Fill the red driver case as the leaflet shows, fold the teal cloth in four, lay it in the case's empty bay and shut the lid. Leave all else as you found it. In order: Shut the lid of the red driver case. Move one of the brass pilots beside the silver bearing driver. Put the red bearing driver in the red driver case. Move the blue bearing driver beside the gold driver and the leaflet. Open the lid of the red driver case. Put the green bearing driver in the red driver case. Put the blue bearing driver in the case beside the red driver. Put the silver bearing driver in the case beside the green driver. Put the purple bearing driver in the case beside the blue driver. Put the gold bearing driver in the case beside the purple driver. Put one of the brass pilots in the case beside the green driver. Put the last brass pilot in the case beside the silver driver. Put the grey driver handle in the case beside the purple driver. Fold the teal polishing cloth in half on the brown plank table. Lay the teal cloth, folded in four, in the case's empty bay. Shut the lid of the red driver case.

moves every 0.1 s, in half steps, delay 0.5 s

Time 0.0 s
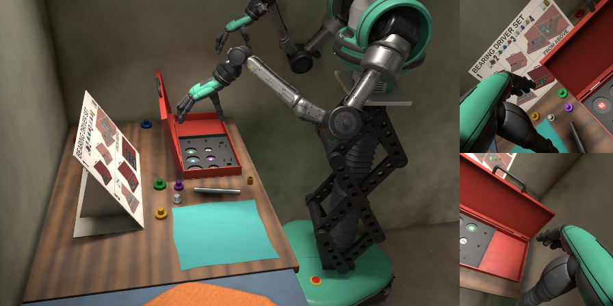C531 R509618628500600500400500499096t515488623i521606624m504606625r487607622l472604602e577635662 L485638529499600500600501500096t515512623i521394624m504394625r487393622l472396602e580628500

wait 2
Ri501500500r500489501l500498501
Ri502500500m501500500r500458494l502476507
Rm502500500r502437467l506446496
Rm502500500r503452448l507440467
Ri501500500l505464455
Rl501491467
Rl500501486
Ri500498501r500500495l500501495
R507496496t500506501i500491501m500494500l500501497
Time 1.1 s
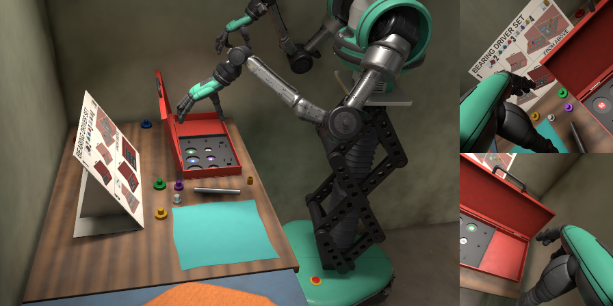C531 R509618628500600500400500499096t515488623i523606624m506606625r489542588l477547595e577635662 L485638529499600500600501500096t515512623i521394624m504394625r487393622l472396602e580628500

R518492488t500511501i500486501m500488500e492486532
R535482472t500511501i500488500m500488500e482456580
R551478463t500512500i500490500m500488500e470426609
R499500503500500500500t500512500i500489500m500488500
Rt500512500i500489500m500488500
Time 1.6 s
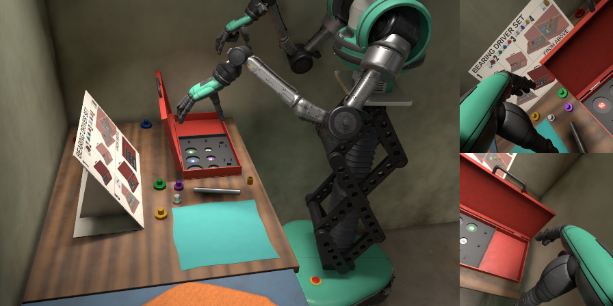C531 R510618628500600500400500499096t515489624i524601626m506605625r490540567l479539560e577635662 L485638529499600500600501500096t515512623i521394624m504394625r487393622l472396602e580628500

Rt500512500i500489500m500488500
Rt500510500i500495500m500495500
Rt500503500i500497500m500495500 L499500503
Rt500503500m500496500
Ri500497499m500498499
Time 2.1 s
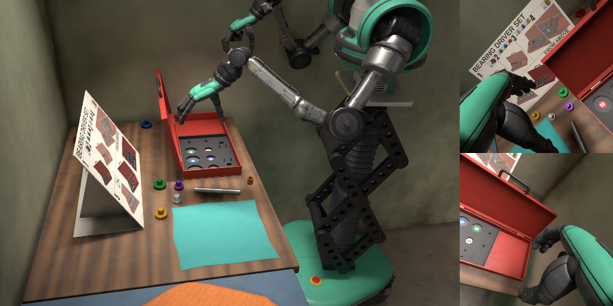C531 R513617625500600500400500499062t515507624i524583626m506586625r490540566l478539560e575632667 L485638529499600501600501500096t515512623i521394624m504394625r487393622l472396602e580628500

Rt500501500i500499500m500499500 B501503499
Rt500505499i500497499m500497499 B502512498
Rt500501500i500501500m500499500 B504524496
B506536495
B509546493
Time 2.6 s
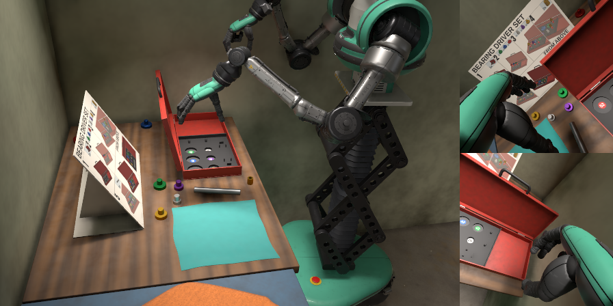C531 R513617625500600499400500499041t515518624i524574625m506575625r490540566l478539560e576632667 L485638529499600500600501500096t515512623i521394624m504394625r487393622l472396602e580628500

B511554492
B512560491
B512563491
B512564490
B512562490
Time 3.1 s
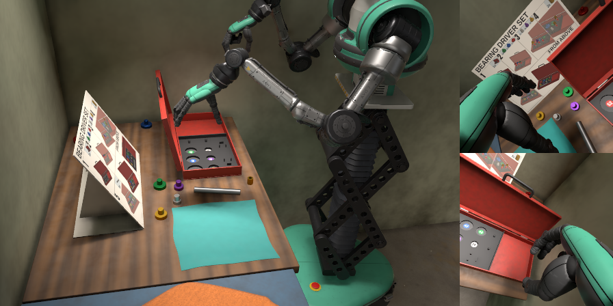C531 R511617614500600499400500500039t515520624i524574625m506574625r490540566l478539560e574632655 L482638519499600500600501499096t515512623i521394624m504394625r487393622l472396602e576628487

B511557491
B510550493
B508541494
R502500508 B506530495
B503517497
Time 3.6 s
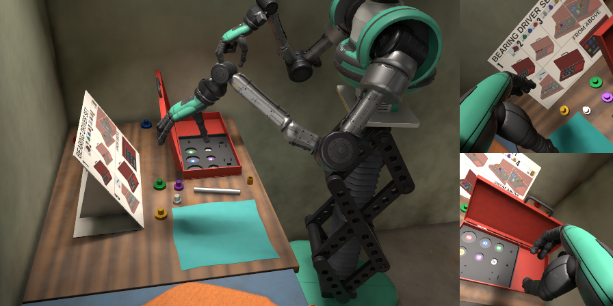C531 R506617586500600499400500504039t515520624i524574625m506574625r490540566l478539560e570632626 L473638492500600500600501495096t515512623i521394624m504394625r487393622l472396602e567628458

hold
hold
hold
hold
hold
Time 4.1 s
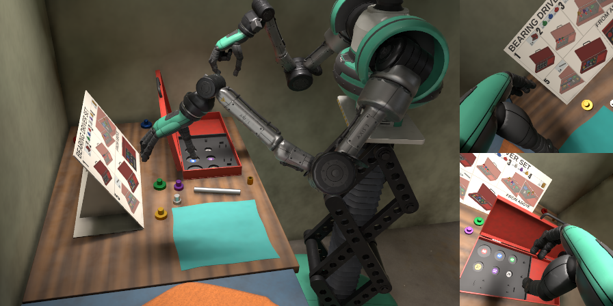C531 R502617569500600500400500506039t515520624i524574625m506574625r490540566l478539560e568632608 L467639475500600501600500494096t515512623i521394624m504394625r487393622l472396602e560628441

hold
hold
hold
hold
hold
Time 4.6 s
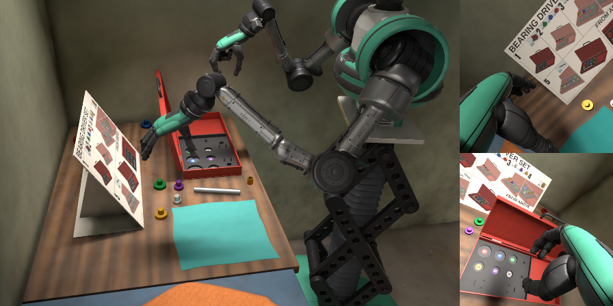C531 R502617570500600499400500506039t515520624i524574625m506574625r490540566l478539560e568632608 L468638476500600500600501493096t515512623i521394624m504394625r487393622l472396602e560628441

R485502506501498502500
R465504515499496503500
R438508529500492504500
R418510538499490507500
R406512544500490509500
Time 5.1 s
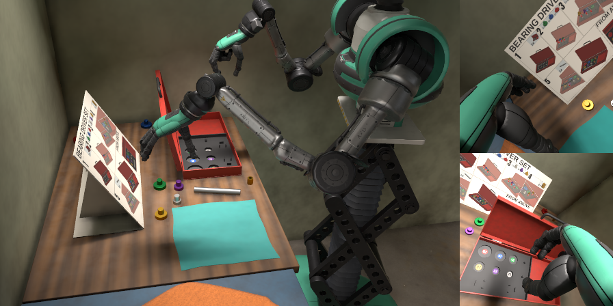C531 R502617570500600499400500506039t515520624i524574625m506574625r490540566l478539560e568632608 L468638477499600500600501494096t515512623i521394624m504394625r487393622l472396602e560628441

R402512546499488512500
R399512545499488512500
R401512544499488512500
R400514543499488512500
R399518541499486512500
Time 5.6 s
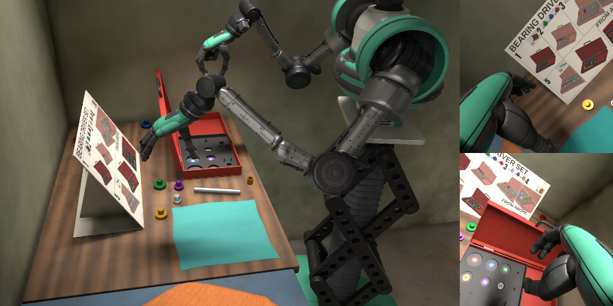C531 R489619576497600499400497500040t515520624i524574625m506574625r490540566l478539560e566631610 L468638476499600500600501494096t515512623i521394624m504394625r487393622l472396602e561628441

R400524534499488512500
R405526526499490512500
R424524519500494509500
R447518511499496507500
R473510505500498504500
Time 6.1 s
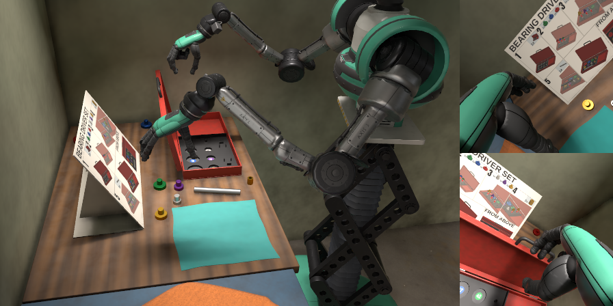C531 R461623587489599498401489488040t515520624i524574625m506574625r490540566l478539560e559624611 L468638476499600500600501494096t515512623i521394624m504394625r487393622l472396602e561628441

hold
hold
R500498500
hold
hold
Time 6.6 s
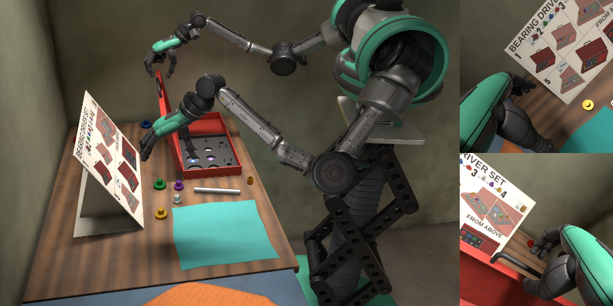C531 R444628591484599497403484482040t515520624i524574625m506574625r490540566l478539560e552618609 L468638476500600500600501494096t515512623i521394624m504394625r487393622l472396602e560628441

hold
R499518498
R497536499
R495550498
R495546498t500503500i500498500m500498500
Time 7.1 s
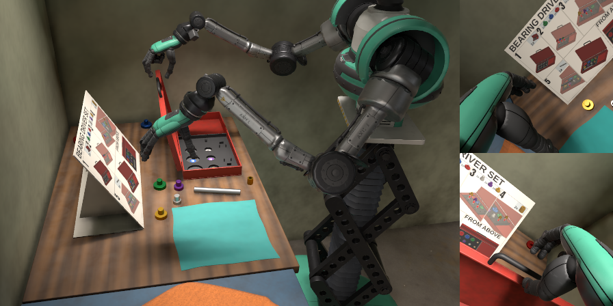C531 R444628591483599497403483482040t515520624i524574625m506574625r490540566l478539560e552618609 L468638476500600500600501494096t515512623i521394624m504394625r487393622l472396602e561628441

R499530498t500505500i500496500m500496500
R503510501501498502500i500496500
Rt500504500i500496500m500496500
R505498502t500504500i500496500m500496500
Rt500504500i500496500m500496500
R504498500t500504500i500496500m500496500
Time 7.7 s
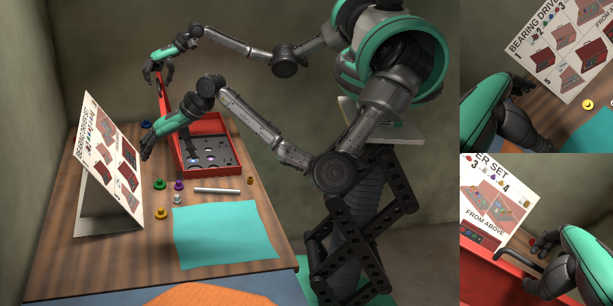C531 R443637591483599497403483482037t515521624i524573625m506573625r490540566l478539560e554620608 L468638476500600500600500494096t515512623i521394624m504394625r487393622l472396602e560628441

R504498500498500501500t500504500i500496500m500496500
R505498502t500504500i500496500m500496500
Rt500504500i500496500m500496500
R504498503t500505500i500495500m500496500
Rt500505500i500499500m500501500
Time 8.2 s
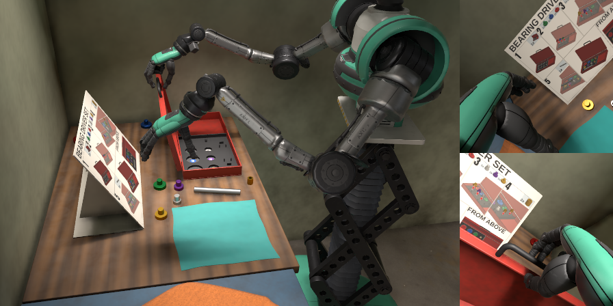C531 R444638591483598497403482481025t515527624i524567625m506567625r490540566l478539560e555621608 L468638476499600500600501494096t515512623i521394624m504394625r487393622l472396602e560628441

Rt500505500i500501500
Rt500505500
Rt500505500
R502498499t500505500
Rt500502499i500497499m500499499
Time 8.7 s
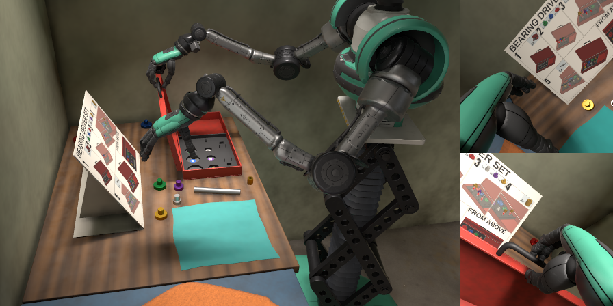C531 R445638591482598496403482481011t515534625i524561626m506561625r490540566l478539560e556622609 L468638476500600500600500494096t515512623i521394624m504394625r487393622l472396602e560628441

Rt500506497i499495498m500496498r500501498l501500498
Rt501511495i499492498m500493498r500500497l501500497
Rt501512495i499492498m500493498r500500497
Rr500500497l501500497
Rt501510496i499493498r500500497
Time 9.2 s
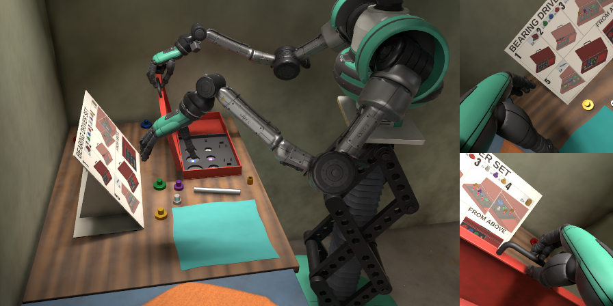C531 R445638591482598496403482481007t516542625i524563626m506563625r490540566l478539560e556622609 L468638476500600500600500494096t515512623i521394624m504394625r487393622l472396602e560628441

Rr500500497l500500498
Rt501510496r500500497l500500498
Rt501511496l500500498
Ri499493498m500496499r500501498l500501498
hold
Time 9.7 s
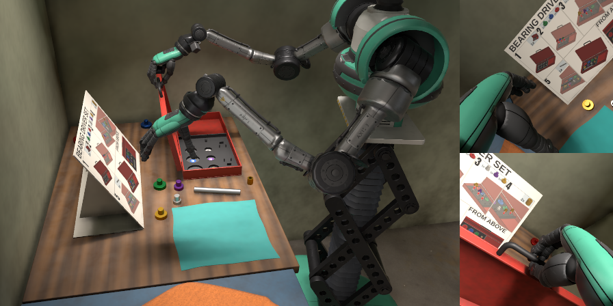C531 R445638591483598496403482481000t516546622i524559625m506558624r490540562l479539556e556622609 L468638476500600500600500494096t515512623i521394624m504394625r487393622l472396602e560628441

hold
R502492499t501512495i498491497m499495498r499501499l500501499
hold
R502492499501500502500
Rr500501499l500501499
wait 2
R522490504499500503500
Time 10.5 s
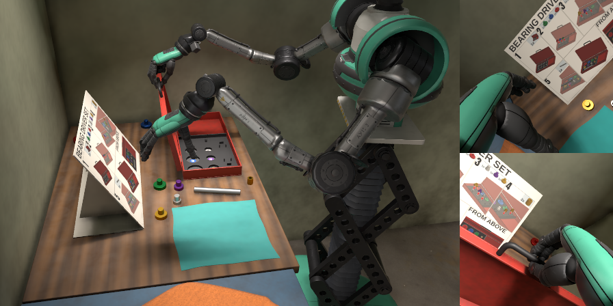C531 R445638591483598496403482481000t516546623i523558625m506557624r490541557l478541552e556622609 L467638476500600500600500494096t515512623i521394624m504394625r487393622l472396602e560628441

R546486509498500505500
R580486513499500510500
R604490519499500514500
R621496521497500515500
R623506522497500515500
R621520521497500515500
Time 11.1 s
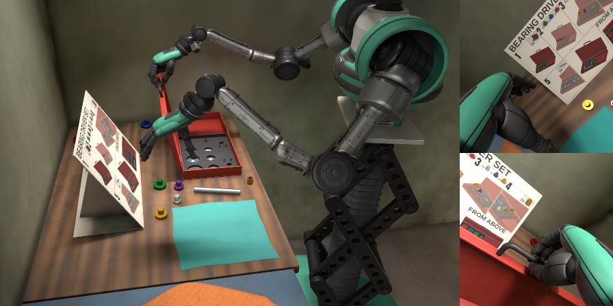C531 R447637592481598496404481481000t515546623i523558625m506557624r490542556l478542551e560625611 L467638476500600500600500494096t515512623i521394624m504394625r487393622l472396602e560628441

R617532519497500515500
R614542518496498514500
R609554516496498514500
R599566515497500515500
R592576514497500515500
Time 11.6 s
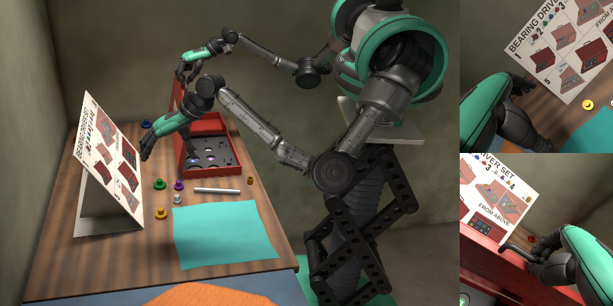C531 R472638597469595495407468482000t515545623i523557625m506557624r490542556l478542551e589637620 L467638476500600500600500494096t515512623i521394624m504394625r487393622l472396602e560628441

R584586512499500514500
R573594508499498514500
R558592507498500513500
R547586507497500511500
R531572503498500508500
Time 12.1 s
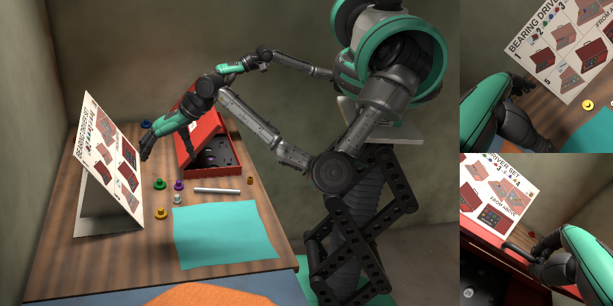C531 R495651601458590492411457483000t515545623i523557625m506557624r490542556l478542551e618638620 L467638477500600500600500494096t515512623i521394624m504394625r487393622l472396602e560628441

R524560503499500507500
R516544500498500505500
R512534501m500496498r500501499
R509524500498498501500
R509522500
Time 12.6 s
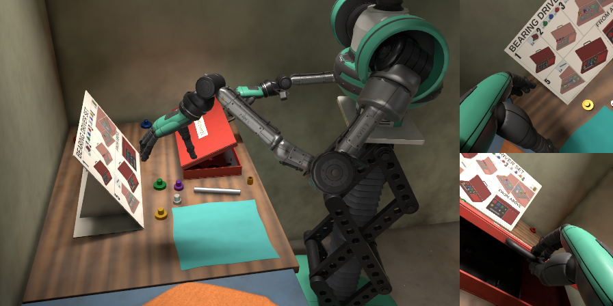C531 R510672604447584490417446485000t515547623i523558625m505557624r490542556l478542551e638630622 L468638476500600500600500494096t515512623i521394624m504394625r487393622l472396602e560628441

R507520501501500502500
R506520499
R506516499
R504512500500498500500
R504510498
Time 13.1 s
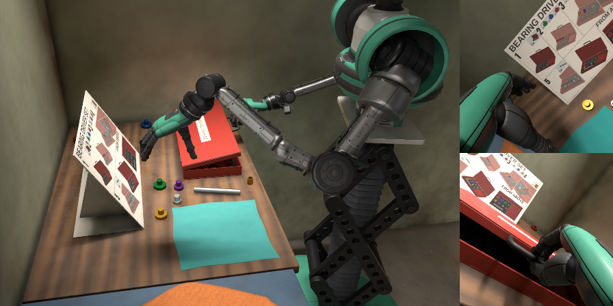C531 R513683605443581489420442485000t515547622i523557625m506556624r490543556l478542551e636626629 L468638476500600500600500493096t515512623i521394624m504394625r487393622l472396602e561628441

R504510498500500500500t503510496
R502510499
R502508499498500501500
R502506499
R502508499501500502500
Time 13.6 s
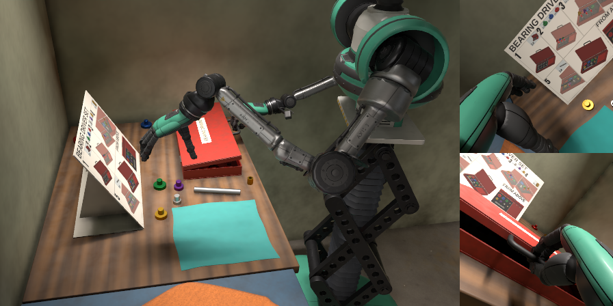C531 R513686605442580489421441485000t515547622i523557625m506556624r490543556l478542551e635626630 L468638476500600500600500494096t515512623i521394624m504394625r487393622l472396602e561628441

R502508499501500502500
R502508499
R502506499
R502506499
R502506499
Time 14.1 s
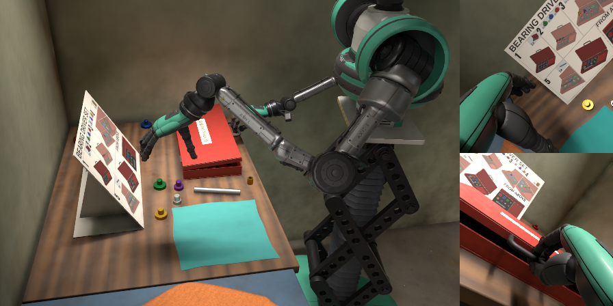C531 R513689605441580489421440485000t515547622i523556624m506555623r490543556l478542551e633626631 L468638476500600500600501494096t515512623i521394624m504394625r487393622l472396602e560628441

R502506499501500502500
R502504499
hold
hold
Rt502511496
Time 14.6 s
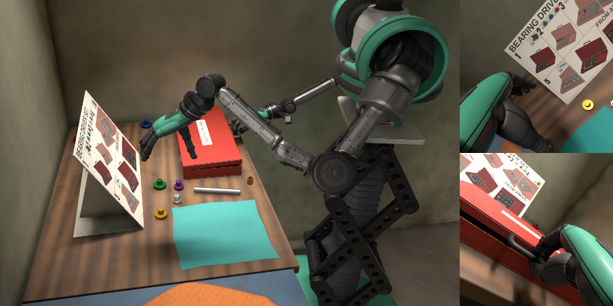C531 R514691605440579489422439485000t515547622i523556624m506555623r490543556l478542551e632626631 L468638476500600500600500494096t515512623i521394624m504394625r487393622l472396602e560628441

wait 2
Li501500500r500508501l500501501
Li502500500m501500500r500538496l502520507
Lm502500500r502562471l505552498
Li502500500r503551451l507561471
Lr503523453l505538452
Ll502511465
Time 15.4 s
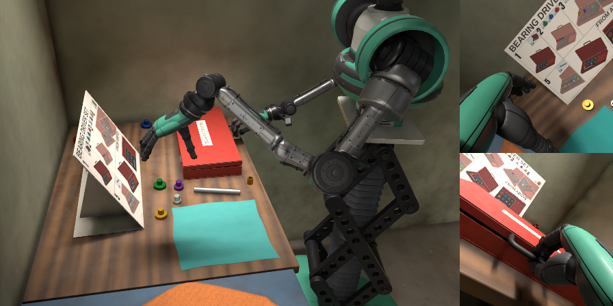C531 R514692605440579489422439485000t515547623i523556624m506555623r490543556l478542551e632626631 L468638476500600500600500494096t515512623i521394624m504394625r487395622l472396602e560628441

Ll500499484
Lr500500498
R502492499 Lr500500499
Ll500500499
hold
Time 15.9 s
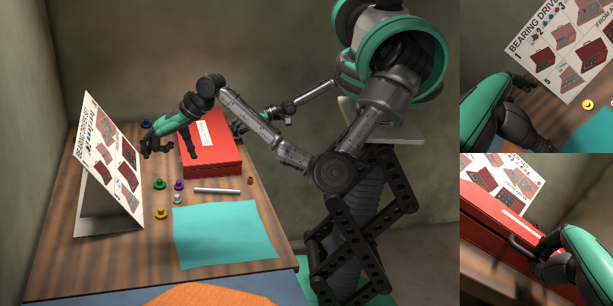C531 R514692605440579489422439485000t515547623i523556624m506555623r490543556l478542551e632626631 L468638476500600500600501494096t515512623i524395624m506394625r490460569l479462565e561628441

hold
Rt502510496 L500482491500498500500t500499500i500503501m500501500
R502502499t501504498i500497499m500499499 L496462480501496502500t500494501i500510501m500507500
R510492501t500499500i500501500m500501500 L493434465499494503500t500489501i500514501m500512500
R522476502t500499500m500501500 L491416455499492503500t500485501i500511500m500512500
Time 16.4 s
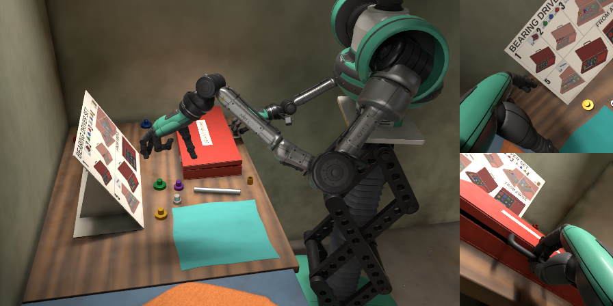C531 R514692605440579489422439485000t515547623i523556624m506555623r490543556l478542551e632626631 L468638476500600500600500494096t515512623i524395624m506394625r490460566l478461560e560628441

R530454504t500498500i500501500m500501500 L490404448499490503500t500488500i500510500m500512500
R532436505t500497500i499499499m500500499 L491400446499490503500t500488500i500511500m500512500
R522414511t500496500i499497498m500499497 L495398448499490503500t500487500i500511500m500512500
R505398518499502498500t500485501i499502498m500505498r500498504l500498504 L496402450500490504500t500488500i500511500m500512500
R485390531498508492500t500484501i499504498m500506497r500499503l500499503 L497422461499492503500t500490500i500505500m500511500
R465396540497516486500t500488501i500506500m500506501r500498506l501498506 L496446472499494503500t500498500i500505500m500505500
